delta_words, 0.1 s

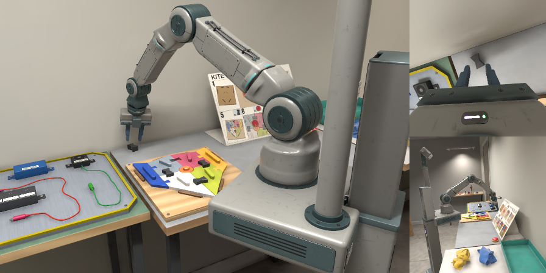R -280 510 1292, -20 95 24, 95 14 28, 36. Base. Camera 569, -1 37 93, 100 1 0

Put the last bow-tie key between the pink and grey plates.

R left 7 down 6 away 9 tipaway 4 ccw 16 tipright 4 B500500500
